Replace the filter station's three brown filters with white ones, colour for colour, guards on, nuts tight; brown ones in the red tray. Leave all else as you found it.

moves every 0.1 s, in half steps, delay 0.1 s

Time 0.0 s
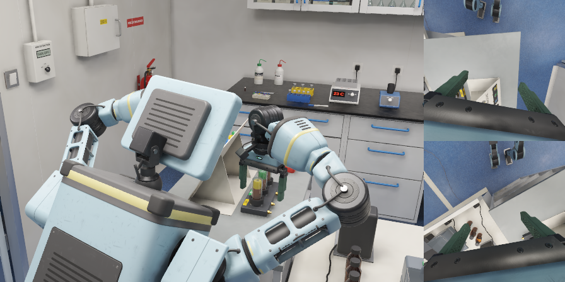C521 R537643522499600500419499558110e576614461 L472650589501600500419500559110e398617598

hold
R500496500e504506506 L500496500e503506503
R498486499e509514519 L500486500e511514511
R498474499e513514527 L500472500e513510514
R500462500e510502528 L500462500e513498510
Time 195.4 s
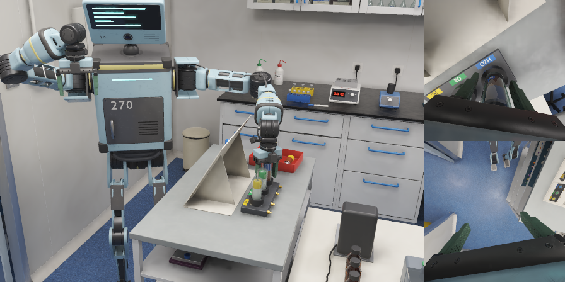C521 R380604635501600500599499517110e315585652 L558695653500600500590500544061e555615726

hold
hold
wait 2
L500502500500454500500
L500502500498406499500e500496500
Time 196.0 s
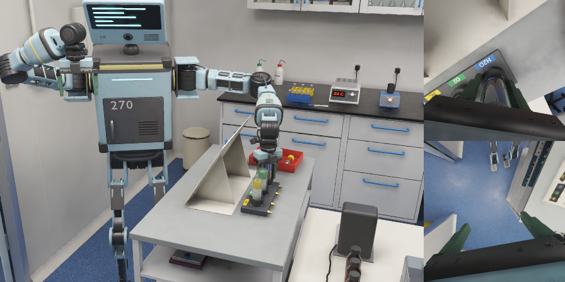C521 R380604635501600501599499517110e315585652 L558696653500600501588499548055e555615726

L500502500498388499500
L500502500500386500500
L500502500500386500500
L500502500501388498500
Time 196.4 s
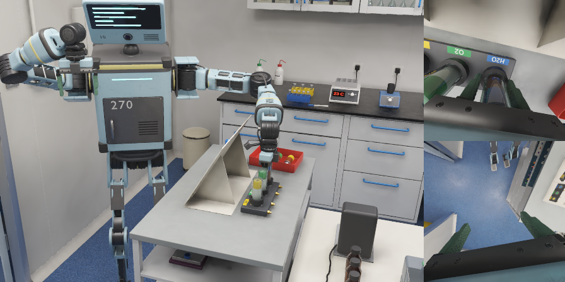C521 R380604635501600501599499517110e315585653 L558696653500600500523500597055e555615725

L500502500501388498500e500494500
L500500500501386498500
L499500502501386498500
L499502502501386498500
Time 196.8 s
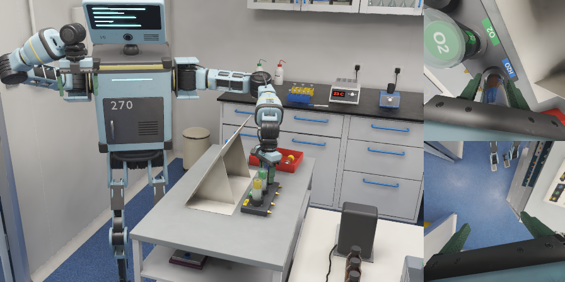C521 R380604635501600501599499517110e315585652 L558696653500600500434500575055e555615725

L499502502501388498500
L499500502501388498500e500496500
L499500502501386498500
L499500502501388498500
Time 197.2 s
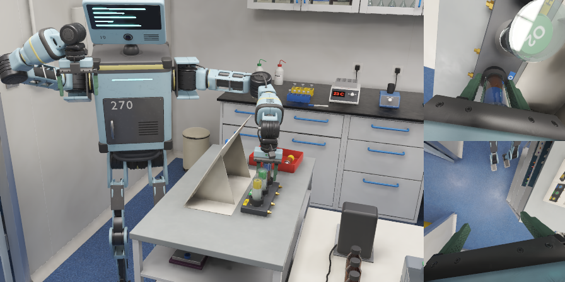C521 R381604635501600501599499517110e315585652 L559695653500600500400500509055e555615725

L499502502501388498500
L499502502501388498500e499496497
L497502501501386498500
L497500501503386499500
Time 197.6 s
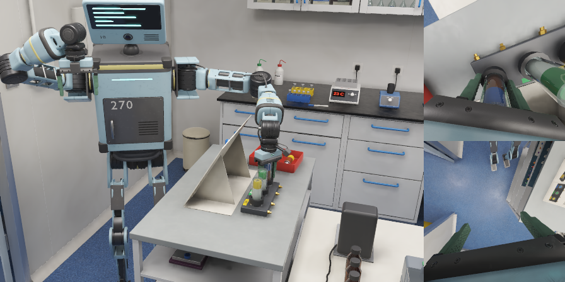C521 R380604635501600500599499517110e315585652 L559695653499600499427499431055e555614726

L497500501503388499500
L497500501503388499500
L497500501503388499500e500496496
L497500501503388499500
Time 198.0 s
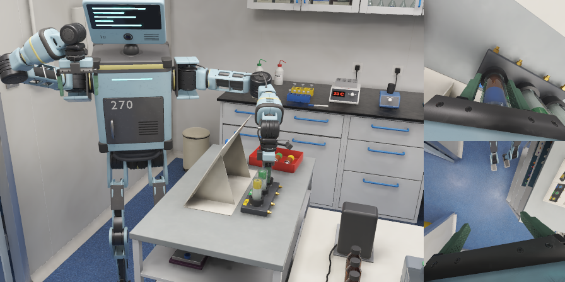C521 R381604635501600501599499517110e315585653 L559695653500600499505499400055e555615726

L497500501502394501500
L497500501502430501500
L498502499502472501511
hold
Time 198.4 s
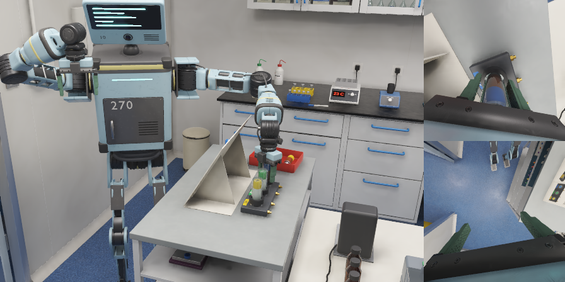C521 R380604635501600500599499517110e315585652 L559695653501600499562499422057e556614726

hold
L500498500
hold
hold
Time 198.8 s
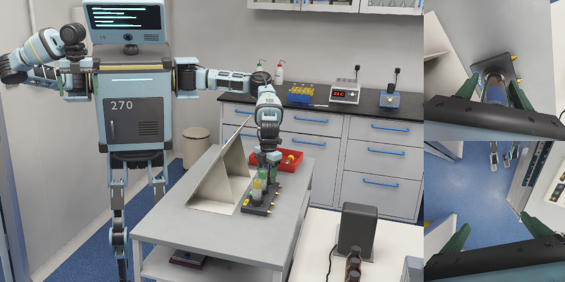C521 R380604635501600500599499517110e315585652 L558695653500600500563500422066e555614726

hold
L500500500500548500500
L500500500500596500500e500496500
L500502500499612502500
L500500500499612502500
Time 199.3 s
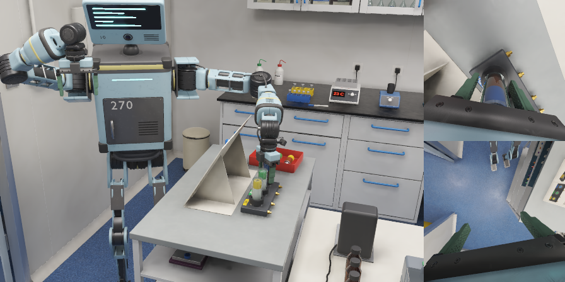C521 R380604635501600501599499517110e315585652 L558695653500600500521500402066e555614725

L502500501500612500500
L500500500500614500500
L500500500500612500500e499496497
L500500500499612502500
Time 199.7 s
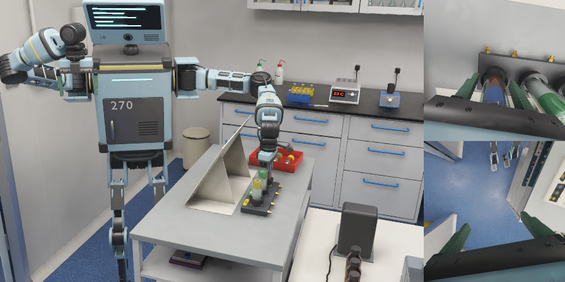C521 R380604635501600500599499517110e315585652 L558695653500600500449500414066e555615726

L500500500499614502500
L499502502500614500500
L500500500500612500500
L500500500500612500500e500496496
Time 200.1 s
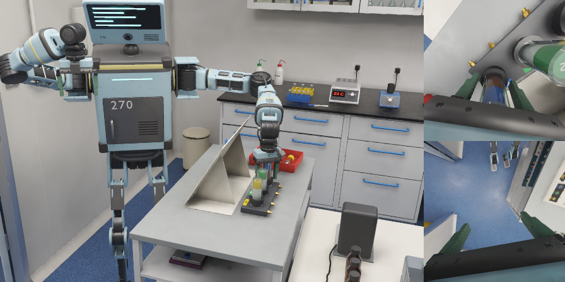C521 R380604635501600501599499517110e315585652 L558695653500600500402500482066e555615726

L500500500499612502500
L501498498499614502500
L502500501500612500500
L500500500500614500500
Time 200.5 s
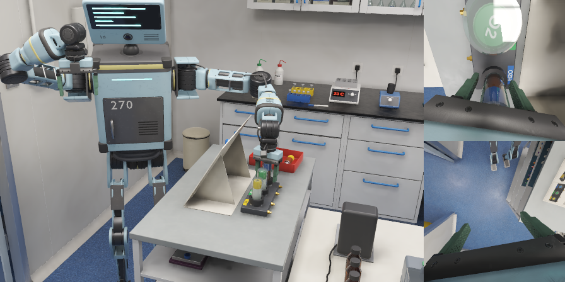C521 R380604635501600501599499517110e315585653 L558695653500600500422500562066e555614726

L500500500502612501500
L500500500502612501500e500496496
L500500500499612502500
L500500500499614502500
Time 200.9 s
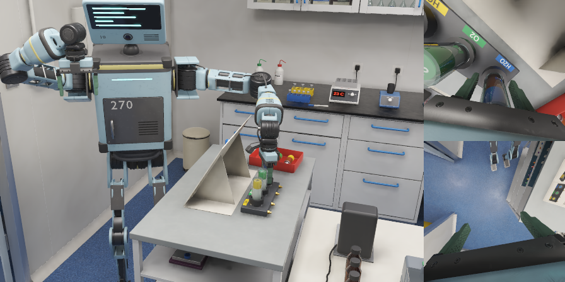C521 R380604635501600500599499517110e315585652 L558695653500600501496499600066e555615725

L500500500500614500500
L500500500500606500500
L500500500500564500500e499494497
L500502500500522500480
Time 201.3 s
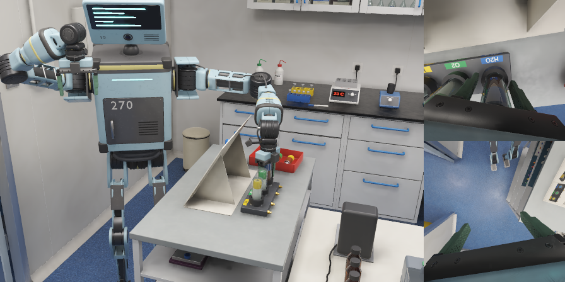C521 R380604635501600500599499517110e315585652 L558695653500600500571500570066e555615726

L501500498500504500500
hold
hold
L500498500
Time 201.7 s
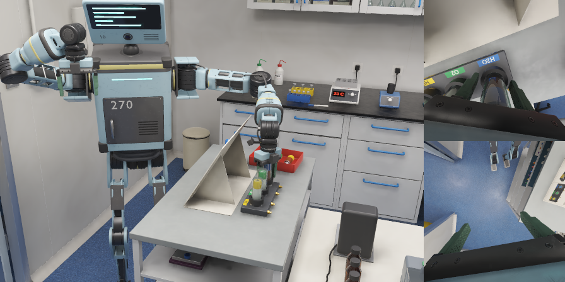C521 R380604635501600501599499517110e315585653 L559696653501600500578500562066e555614725

hold
hold
hold
L500500500500492500500
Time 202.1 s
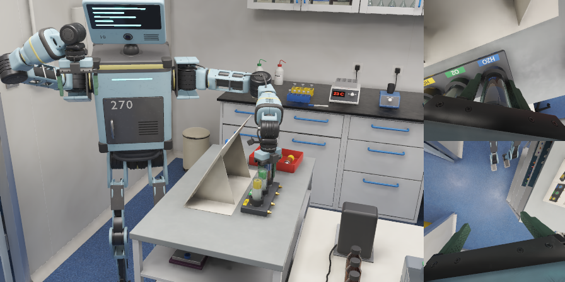C521 R380604635501600501599499517110e315585653 L559695653501600500578500562055e555614725

L500500500500452500500
L500500500500410500500
L500500500500392500500
L500500500500388500500
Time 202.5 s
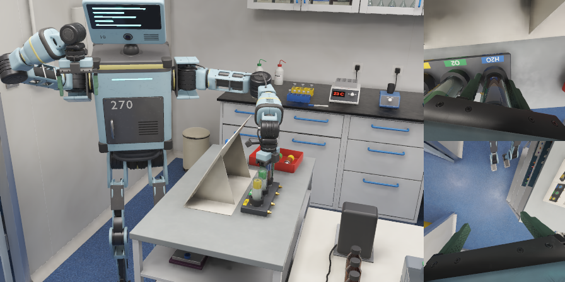C521 R380604635501600500599499517110e315585653 L559695653500600500542500591055e555615726

L500500500501388498500
L500500500501388498500e500494500
L500500500501388498500
L500500500501388498500
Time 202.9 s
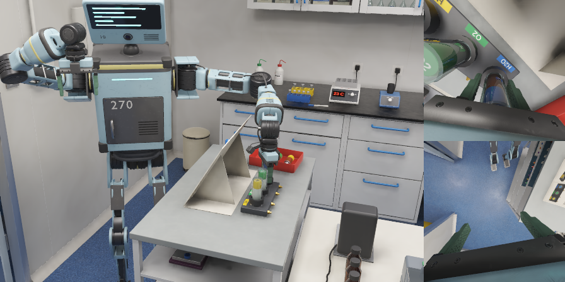C521 R380604635501600501599499517110e315585652 L559695653500600500460500592055e555614725

L500500500501386498500
L500500500501386498500
L500500500501386498500e500494500
L500500500501388498500
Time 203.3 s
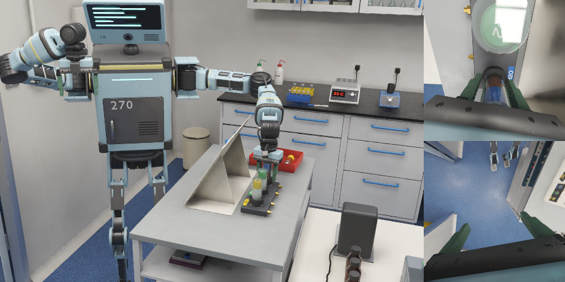C521 R380604635501600500599499517110e315585652 L559695653500600500404500529055e555614726

L500500500501388498500
L500500500501390498500
L500500500501388498500
L500500500501386498500e499494497
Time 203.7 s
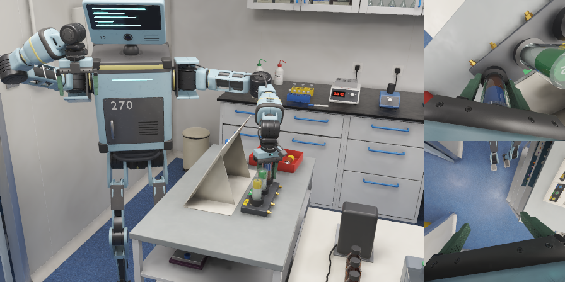C521 R380604635501600500599499517110e315585652 L559695653499600500410499457055e556615726

L500500500501388498500
L500500500503388499500
L500500500503386499500
L500500500503386499500
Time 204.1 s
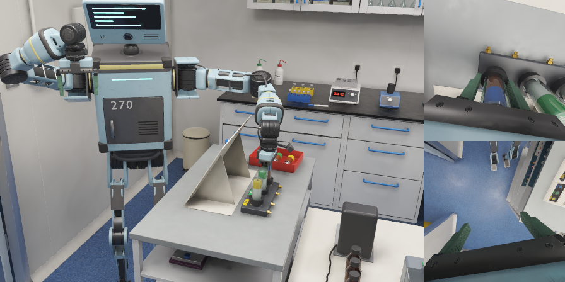C521 R380604635501600501599499517110e315585653 L558695653499600499484499401055e556614726

L500500500503388499500
L500500500503388499500e499494493
L500500500503392499500
L500500500502430501500
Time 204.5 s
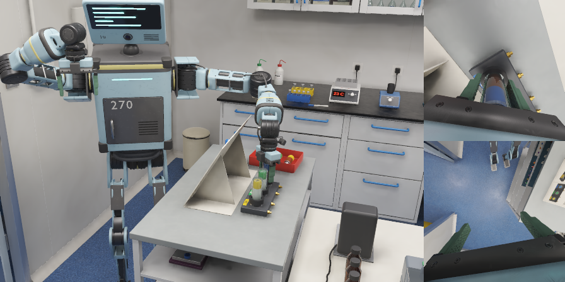C521 R380604635501600500599499517110e315585653 L559695653500600499563499423055e555614726

L500500500502474501511
hold
hold
hold
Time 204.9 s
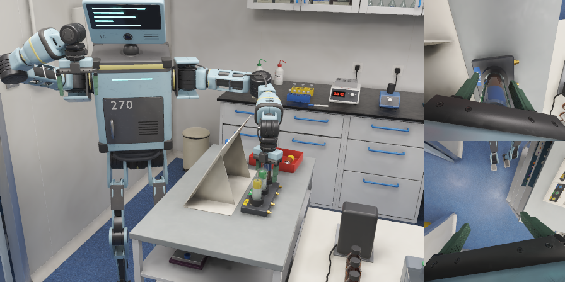C521 R380604635501600500599499517110e315585653 L559695653500600499578499438066e555614726

hold
hold
L500500500500548500500
L500500500500596500500
L500500500500610500500
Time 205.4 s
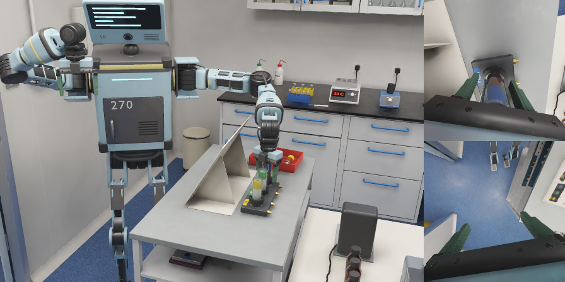C521 R380604635501600500599499517110e315585653 L558695653500600500568500427066e555614726

L500500500499612502500e501496498
L500500500501612503500
L500498500500614500500
L500498500498614499500
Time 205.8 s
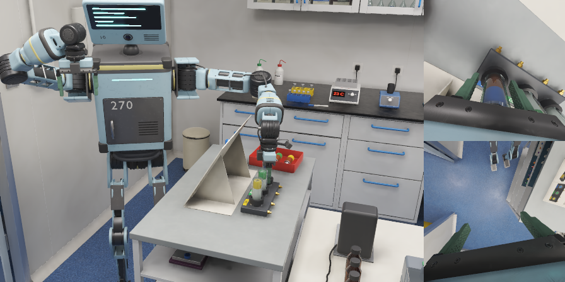C521 R380604635501600501599499517110e315585652 L558695653499600500491500400066e555614725

L499502502500612500500
L500500500500612500500
L500500500499614502500e499496497
L500500500499614502500
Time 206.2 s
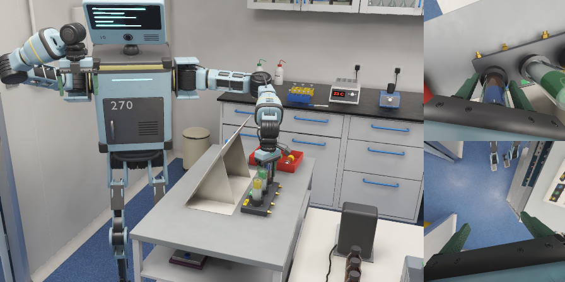C521 R380604635501600500599499517110e315585652 L558695653500600500419500442066e556615726

L500500500500612500500
L499502502502612501500
L500500500499612502500
L501500498499612502500e500496500
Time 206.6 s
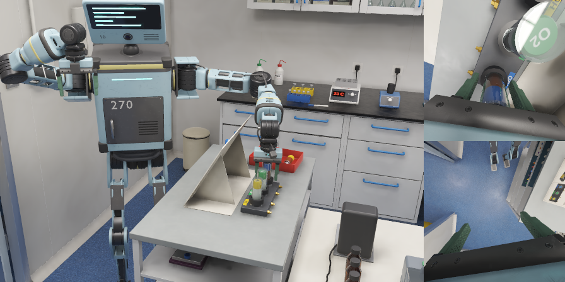C521 R380604635501600501599499517110e315585653 L558695653500600500403500524066e555615726

L500500500500614500500
L500498500500612500500
L500500500500612500500
L500502500499612502500
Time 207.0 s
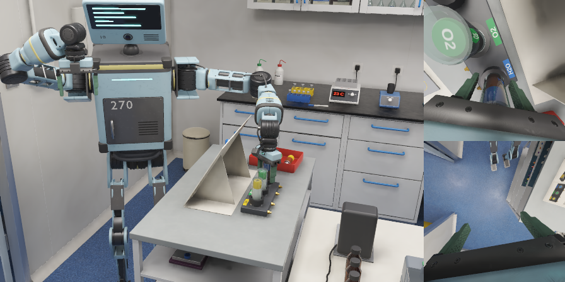C521 R380604635501600500599499517110e315585652 L558695653500600500454500589066e555614726

L500500500499612502500e500494500
L502500501500612500500
L500498500500606500500
L499502502502566501500
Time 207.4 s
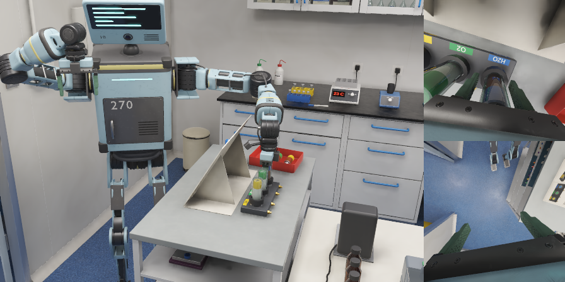C521 R380604635501600500599499517110e315585652 L558695653500600500546500589066e555614726

L500500500500522500480
L501500498500502500500
L500500500
L500500500500500500500
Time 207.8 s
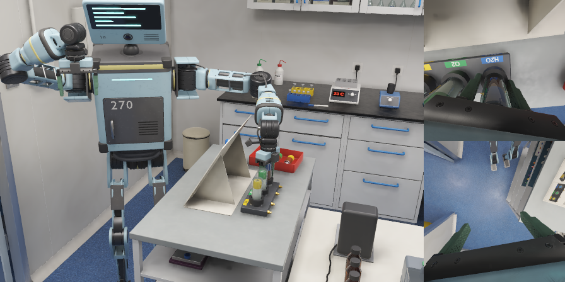C521 R380604635501600501599499517110e315585652 L558695653500600500562500578056e555614726

L500500500500492500500
L500500500500452500500
L500500500500410500500
L500500500501392498500
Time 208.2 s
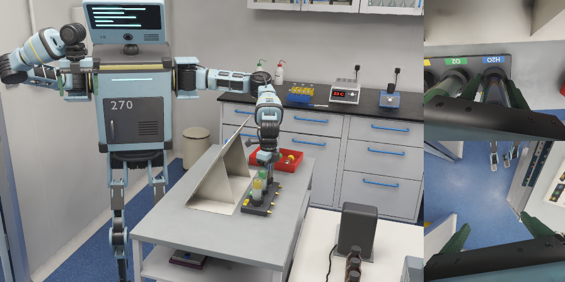C521 R380604635501600500599499517110e315585652 L558695653500600500541500591055e555615726

L500500500501388498500e499494497
L500500500501388498500
L500500500501388498500
L500500500501388498500
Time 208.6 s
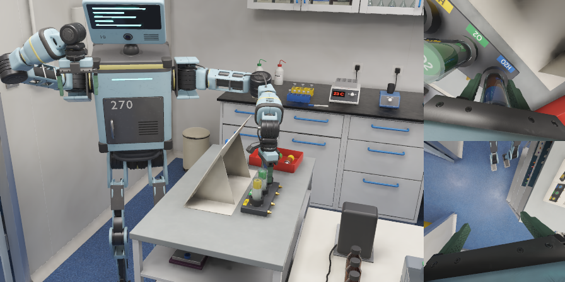C521 R380604635501600500599499517110e315585653 L558695653500600500459500591055e555614726

L499500502501386498500
L499500502501386498500
L499500502501388498500e501494498
L499500502501388498500
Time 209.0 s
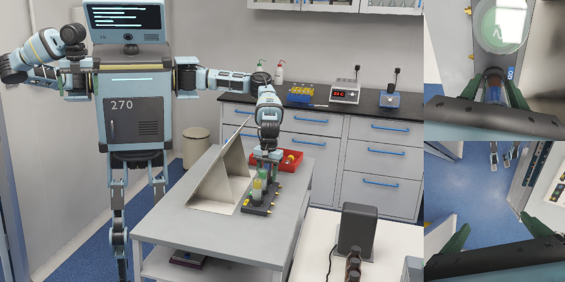C521 R381604635501600501599499517110e315585653 L558695653500600500408500539055e555615726

L499500502501388498500
L499500502501386498500
L499500502503386499500
L499500502503388499500e499494497
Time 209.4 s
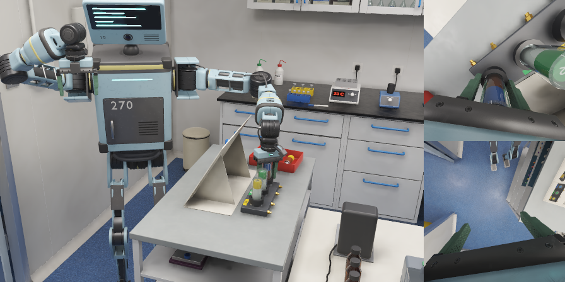C521 R381604635501600500599499517110e315585652 L559695653499600499410499456055e556614726

L497500501503388499500
L497500501503388499500
L497500501503388499500
L497500501503388499500
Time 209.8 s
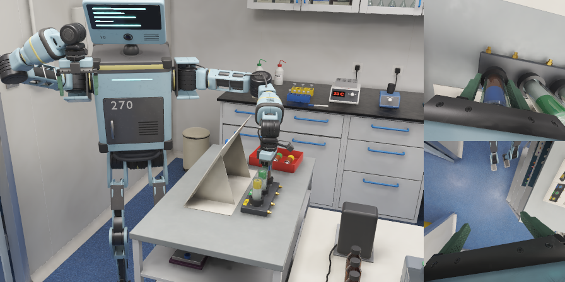C521 R381604635501600500599499517110e315585652 L559695653500600499475499403055e556614726

L497500501503388499500e499496497
L497500501503396499500
L498500499502436501500
L498500499502478501511
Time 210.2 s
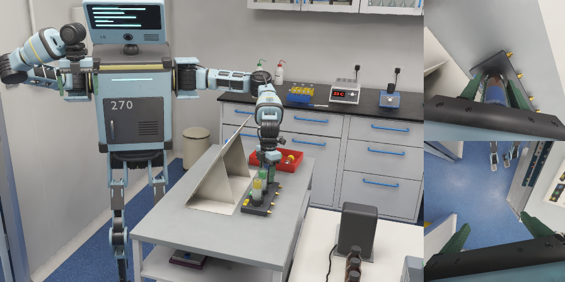C521 R380604635501600500599499517110e315585652 L559695653501600499554499416055e556614726

hold
hold
hold
hold
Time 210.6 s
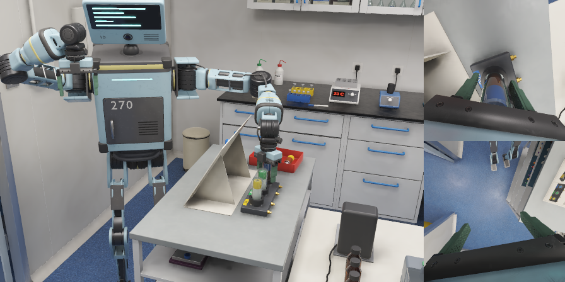C521 R380604635501600501599499517110e315585652 L558695653500600500562500422066e555614726

hold
L500500500500548500500
L500500500500594500500
L500500500499610502500
L500500500499614502500e500496500
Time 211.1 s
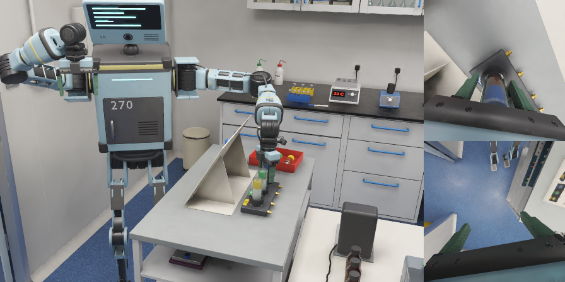C521 R380604635501600500599499517110e315585652 L558695653500600500532500405066e555614726

L500500500500614500500
L500500500500614500500
L500500500500612500500
L500500500499612502500
